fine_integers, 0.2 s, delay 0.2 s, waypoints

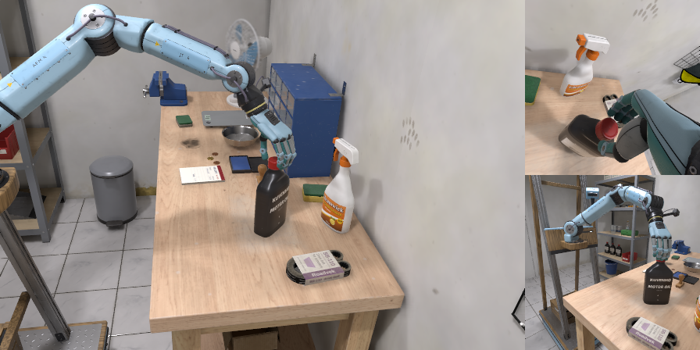R 962 -75 1110, 1 2 -100, 78 -63 -1, 45, tips 15 17 124, 21 76 126, 4 76 125, -12 77 122, -28 79 109. Camera 710 -1073 1649, 19 85 -50, 98 -18 6
96158,-7490,111031,-28189,-13484,-304,4453,1484,1667,12434,2141,7623,12570,370,7616,12536,-1238,7661,12169,-2779,7853,10949

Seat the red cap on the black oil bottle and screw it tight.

96115,-7435,111337,-26620,-14392,-2033,4490,1504,1637,12435,2140,7631,12567,367,7595,12540,-1234,7582,12165,-2774,7828,10945
